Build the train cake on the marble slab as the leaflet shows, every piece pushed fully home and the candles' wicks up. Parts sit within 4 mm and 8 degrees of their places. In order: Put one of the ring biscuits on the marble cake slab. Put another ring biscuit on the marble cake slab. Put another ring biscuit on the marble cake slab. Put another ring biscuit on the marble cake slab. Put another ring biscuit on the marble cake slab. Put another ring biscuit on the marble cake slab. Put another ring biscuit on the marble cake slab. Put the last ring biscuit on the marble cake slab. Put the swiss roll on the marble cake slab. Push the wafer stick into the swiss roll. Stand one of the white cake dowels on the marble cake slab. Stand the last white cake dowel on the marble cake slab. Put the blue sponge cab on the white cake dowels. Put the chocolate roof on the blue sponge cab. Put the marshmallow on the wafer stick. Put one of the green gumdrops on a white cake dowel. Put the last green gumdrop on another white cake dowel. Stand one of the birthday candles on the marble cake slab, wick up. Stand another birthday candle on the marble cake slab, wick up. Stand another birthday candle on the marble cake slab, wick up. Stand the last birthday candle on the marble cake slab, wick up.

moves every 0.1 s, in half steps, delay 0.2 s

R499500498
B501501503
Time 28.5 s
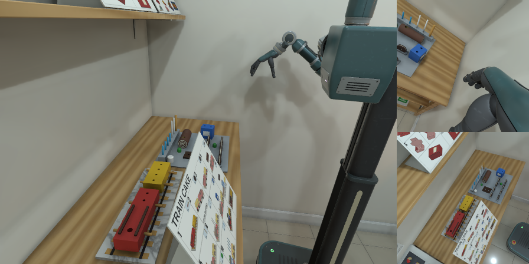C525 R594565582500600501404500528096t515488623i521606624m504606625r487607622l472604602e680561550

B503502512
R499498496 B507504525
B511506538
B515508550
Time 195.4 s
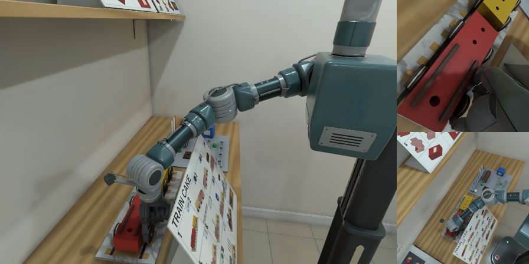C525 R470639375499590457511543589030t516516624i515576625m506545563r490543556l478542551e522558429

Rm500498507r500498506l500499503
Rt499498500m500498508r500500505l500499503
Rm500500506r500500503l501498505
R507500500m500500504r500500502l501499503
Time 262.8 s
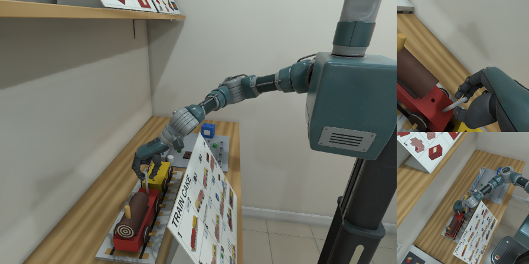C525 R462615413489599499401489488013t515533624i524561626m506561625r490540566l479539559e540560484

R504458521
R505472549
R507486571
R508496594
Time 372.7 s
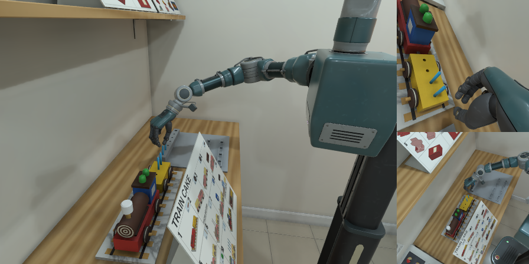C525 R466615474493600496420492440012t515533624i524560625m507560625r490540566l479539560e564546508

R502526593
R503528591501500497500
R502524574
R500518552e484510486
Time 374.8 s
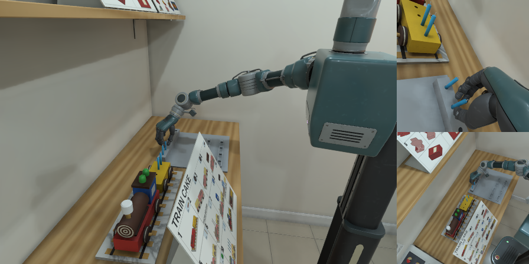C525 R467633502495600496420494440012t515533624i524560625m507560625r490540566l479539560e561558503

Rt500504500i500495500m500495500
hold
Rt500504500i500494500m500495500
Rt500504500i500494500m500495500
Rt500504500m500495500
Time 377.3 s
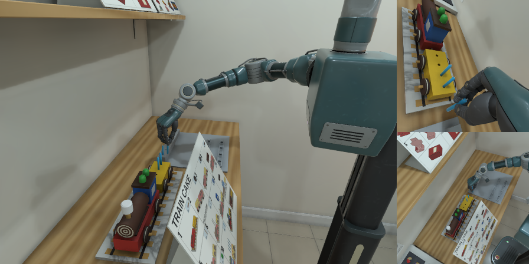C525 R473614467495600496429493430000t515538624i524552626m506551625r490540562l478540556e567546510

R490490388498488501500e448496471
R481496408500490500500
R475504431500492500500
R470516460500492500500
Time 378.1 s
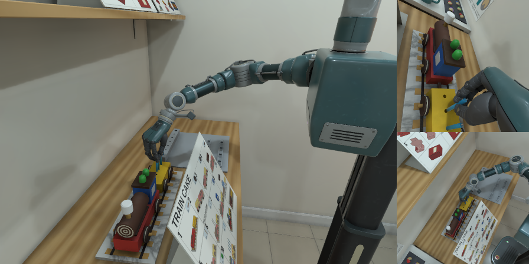C525 R465616440496600495438493422000t515538624i524552626m506551625r490540562l478540556e551548499

R502502496
hold
hold
hold
R499500498498500497500
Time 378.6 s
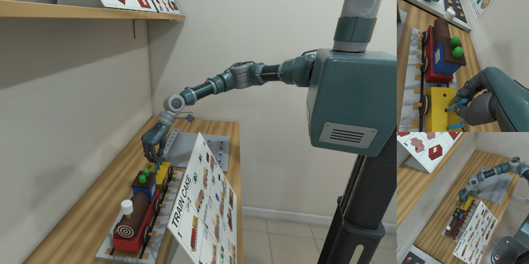C525 R465618440495600495438493422000t515538624i524552626m506551625r490540562l478540556e551549498

R498500497496500493500
R498500497
R501502497
R502504499
R502506499
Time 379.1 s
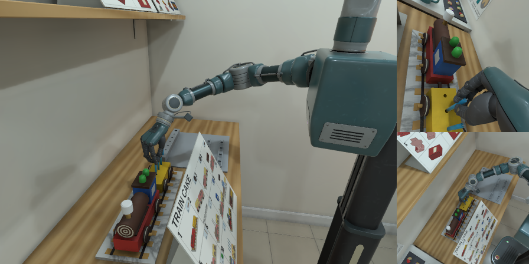C525 R465618440498600493438493422000t515538624i524552626m506551625r490540562l478540556e550550497

R501506497
R502506496
hold
hold
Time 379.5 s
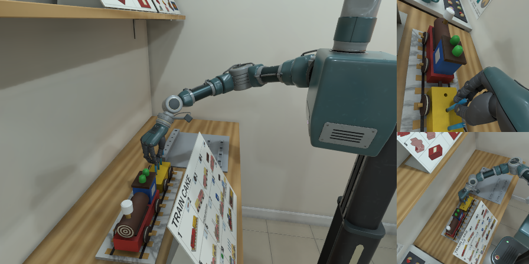C525 R465619440498600493438493422000t515538624i524552626m506551625r490540562l478540556e550551497

R501500497
hold
hold
hold
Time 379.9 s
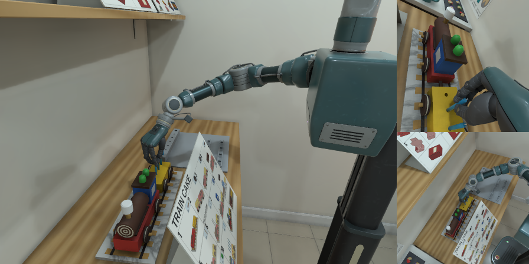C525 R465620440498600493438493422000t515538624i524552626m506551625r490540562l478540556e550551497

R503504498
R503508498
R503514498
R501514497
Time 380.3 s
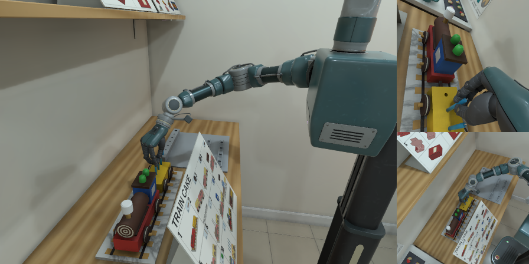C525 R465620440498600493438493422000t515538624i524552626m506551625r490540562l478540556e550551497

R502514496
R501510497
hold
R502502499
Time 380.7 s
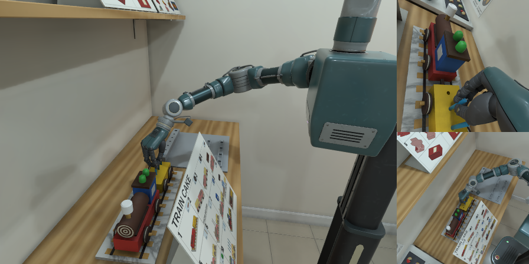C525 R465623440498600493438493422000t515538624i524552626m506551625r490540562l478540556e550553496

hold
hold
hold
hold
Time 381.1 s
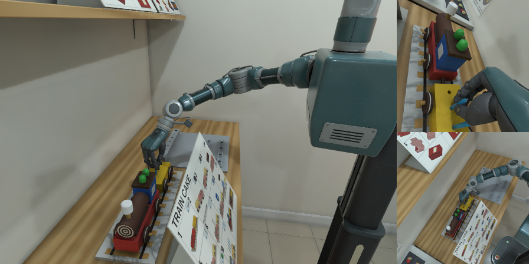C525 R465624440498600493438493422000t515538624i524552626m506551625r490540562l478540556e550553496

hold
hold
hold
Ri500498499m501500500r500501500
Rt501500500i500502500m501504501r500500502l501500501
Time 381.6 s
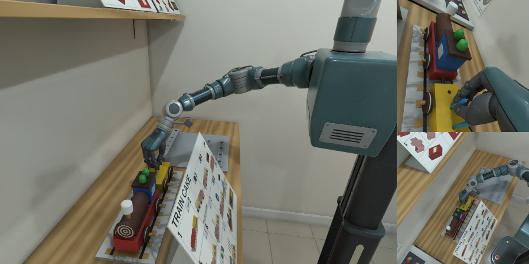C525 R465624440498600493438493422000t515538624i524552626m506551625r490540562l478540556e550553496

Rt500496500i501510501m500508500l500500502
Rt500495500i501508499m500509500r500500502
Rt500495500i499506499m500507500r500500502l500500502
Rr500500502
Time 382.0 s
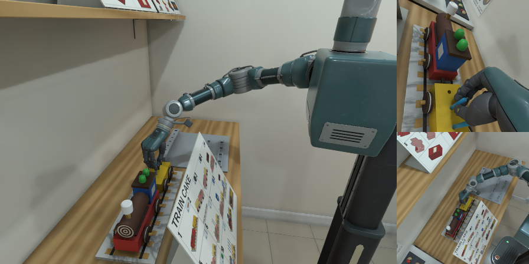C525 R465624440498600493438493422009t515535624i525559626m506558625r490540564l478540558e550553496

Ri499501500
Rm500499500l501499501
Rm500499500
hold
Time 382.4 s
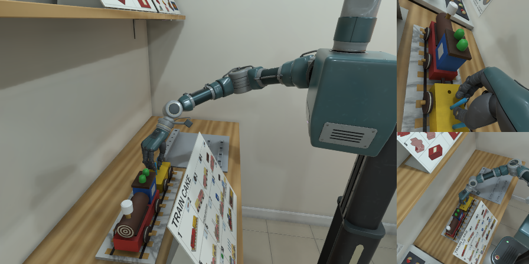C525 R465624440498600493438493422014t515533624i523561625m506561625r490540566l479540559e550553496

hold
R501476497e498486504
R502454499t500501500i500499500e499472510
R502442506t500504499m500499500l500500499e504468514
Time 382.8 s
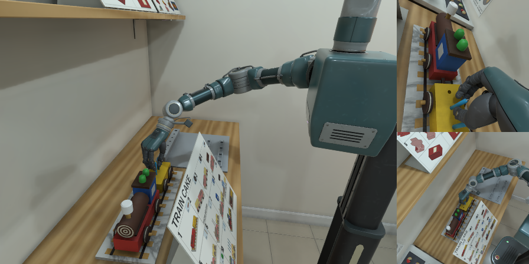C525 R465623440498600493438493422014t515533624i523561625m506561625r490540566l479539560e550553497

R502450515t500501500e509476513
R501462542499500503500t500503499m500498499e519486519
R500478571t500498500m500501500
R500494597501500502500t500498501l500500501
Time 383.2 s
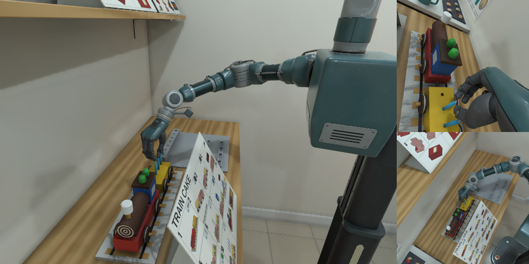C525 R465613444497600493438493422010t515535624i523560625m506560625r490540566l479539559e552547500

R502508608m500501501
R503520612503500501500
R502528610e511516502
R501534606503500501500e502518496
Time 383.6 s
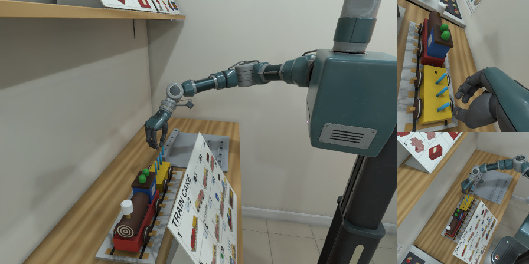C525 R465614466497600493438493422013t515533625i523560625m506561625r490540566l479539560e558550504

R500538600e492522488
R501540580503498501500e486522483
R502532558
R502518529501500502500
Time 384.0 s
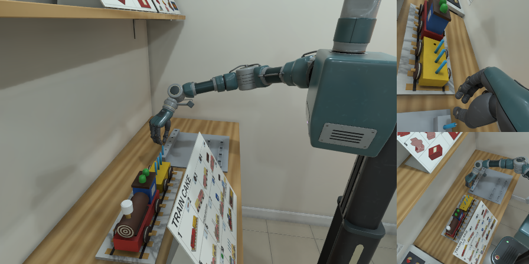C525 R465621487496600494438493422013t515533625i523560625m506560625r490540566l479539560e557553502

hold
hold
hold
hold
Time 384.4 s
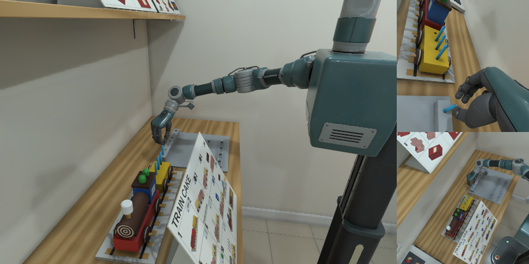C525 R465624491496600494438493422013t515533625i523560625m506560625r490540566l479539560e557555501

R501512497
R502524496503500501500
R504532495
R502528496
R502528496500500500500
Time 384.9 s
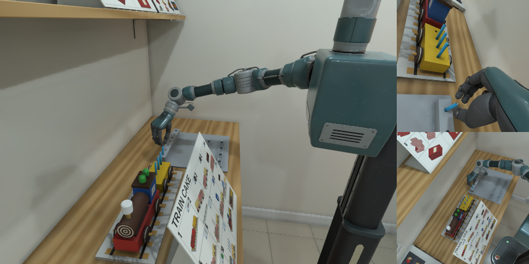C525 R465627491496600495438494422013t515533625i523560625m506560625r490540566l479539560e556557500

R502526496
R503518498
hold
hold
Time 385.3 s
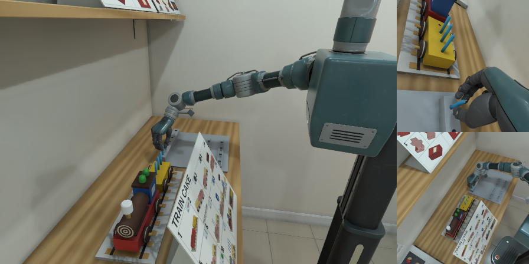C525 R465633491496600495438494422013t515533625i523560625m506560625r490540566l479539560e555560498

Rt500504500i500498501m500497500
Rt500506500i500496501m500495500
Rt500506500i500495500m500495500
Rt500506500i500493500m500494500
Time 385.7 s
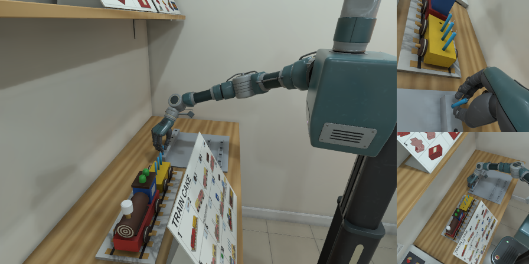C525 R465633491496600495438494422008t515536625i524559626m506558626r490540566l479539560e555560498

Rt500505500i500493500m500494500
Rt500504499i500498499m500499499r500500499l500500499
Rt500504498i499499498r500500498l500500498
Rr500500497l501500497
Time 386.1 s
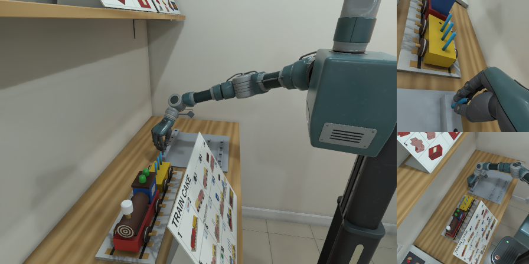C525 R465633491496600495438494422000t515539626i524553627m507553626r490540566l478539560e555560498

hold
hold
Rt501502499r500501498l500501499
hold
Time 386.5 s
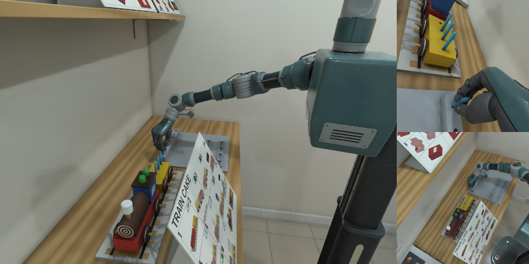C525 R465633491496600495438494422000t515540624i524555625m507555625r490540563l479539557e555560498

R502496496
hold
hold
R502498496
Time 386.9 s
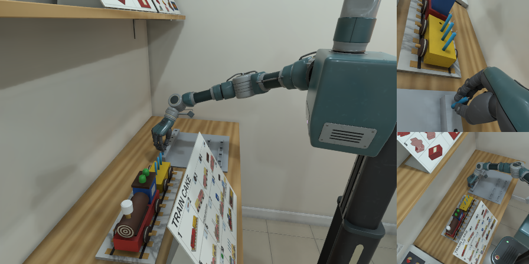C525 R465633491496600495438494422000t515540624i524555625m507555625r490541562l479540556e555560498

hold
hold
R502474496
R502450496
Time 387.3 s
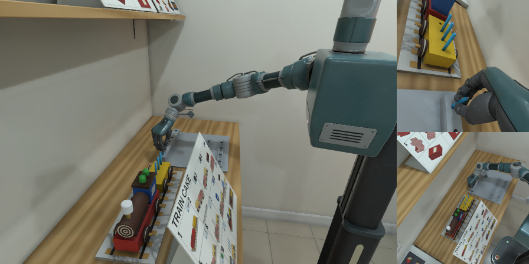C525 R465633491496600495438494422000t515540624i524555625m507555625r490541562l479540556e555560498

R500434493
R498440485e501468513
R484448463
R473460439
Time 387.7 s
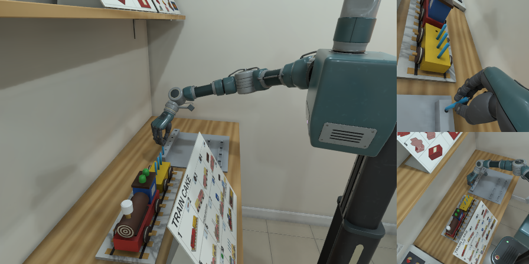C525 R465623489496600495438494422000t515540624i524555625m507555625r490541562l479540556e557554502

R469470411
R471476395
R479482385e472486482
R490484383
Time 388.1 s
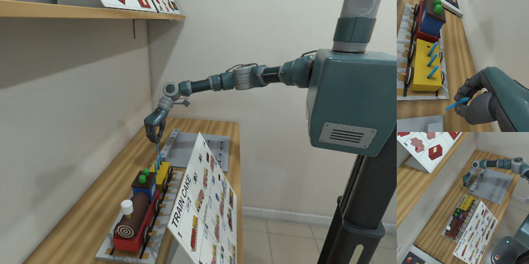C525 R459616474496600495438494422000t515540624i524555625m507555625r490541561l479540556e553551499

R501486383
R513490383t499502499
R524498385e484488489
R532506390498500501500e487486491
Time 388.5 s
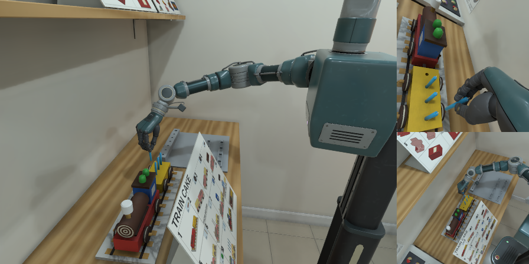C525 R458613451496600495438494422000t515540624i524555625m507555625r490541561l479540556e549548497

R533512410e490494492
R529516434
R515516464
R506514484
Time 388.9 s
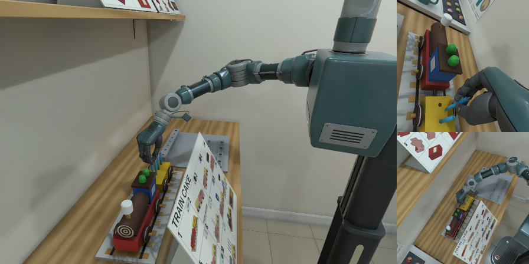C525 R463616432495600495438493422000t514540624i524555625m507555625r490541561l479540556e546546495

hold
hold
hold
hold
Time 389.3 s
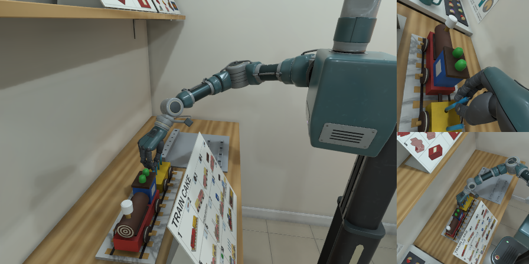C525 R464617431495600494438493422000t514540624i524555625m507555625r490541561l479540556e546547495

hold
R502500499
hold
R504500500498500508500
R506500501495500515500
R506502501497500514500
R502504499
R502508496
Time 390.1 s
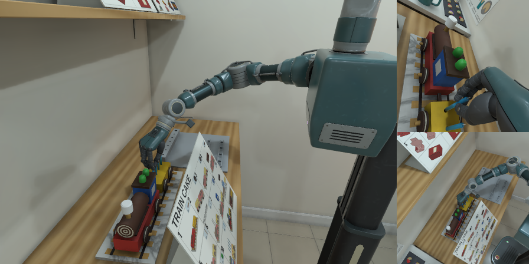C525 R464618431489599493439487422000t514540624i524555625m507555625r490541561l479540556e549549497

R501508494
R502506496
R502504499
R502504499
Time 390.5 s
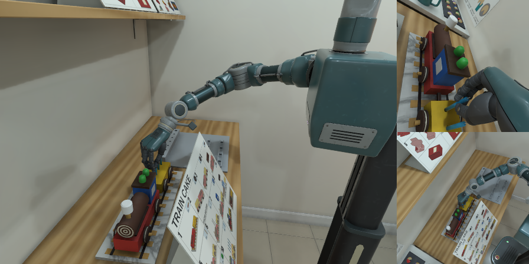C525 R464619431487599493439486422000t514540624i524555625m507555625r490541561l479540556e549550497

hold
hold
hold
R502502496498500501500
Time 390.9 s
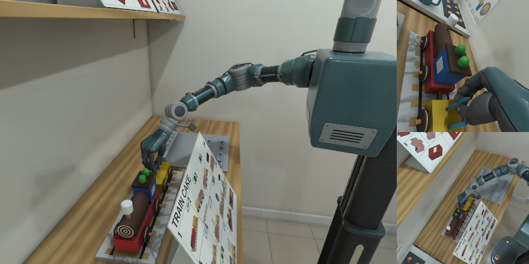C525 R464620431488599493439486422000t514540624i524555625m507555625r490541561l479540556e549550497

R503508498499500503500
R503514498
R503516498
R502516496
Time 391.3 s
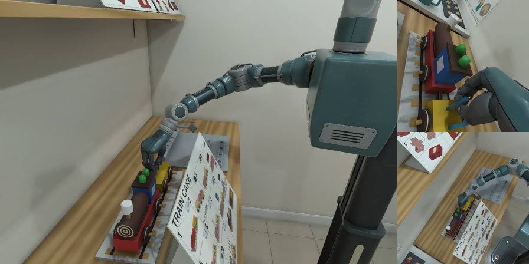C525 R464622432486599492439485422000t514540624i524555625m507555625r490541561l479540556e549551497

R501512497
hold
hold
hold
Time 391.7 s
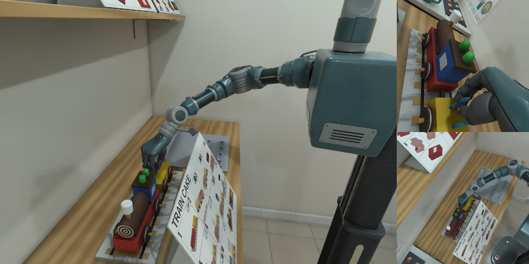C525 R464624432486599492439485422000t514540624i524555625m507555625r490541561l479540556e549553496

Rt501502500
Rt501498500i500502500m500502500r500500502l500500501
Rt501494501i500505500m500505500l500499503
Rt500493500i500505500m500506500r500500502
Ri500504500r500500502l500500502
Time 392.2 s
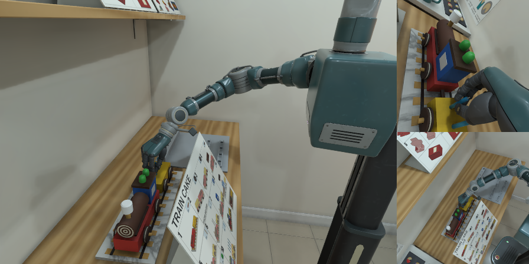C525 R464624432486599492439485422005t515538624i524557625m506557625r490541563l478540557e549553496

Rt500498500
Rr500500502
Rr500499501l501500500
hold
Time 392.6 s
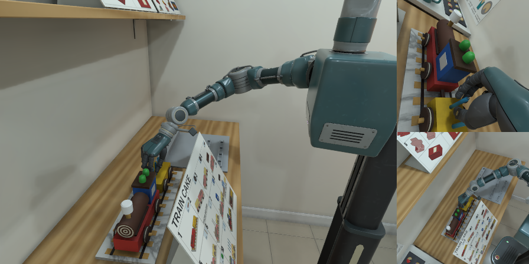C525 R464624432486599492439485422013t515533624i524561625m507561625r490541565l478539559e549553496

hold
R502476496
R503452498e499470510
R508432497e504458517
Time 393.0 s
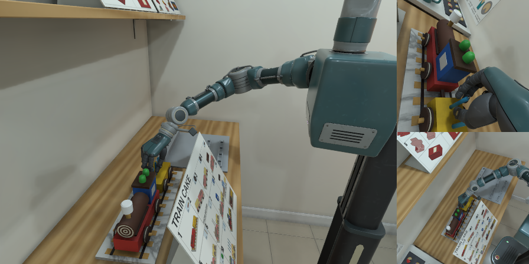C525 R465623431487599492439486422013t515533624i524561625m507561625r490540566l479539559e550552496

R517428496e510458520
R534418497e523452528
R552408500e534446535
R564404500e544444539
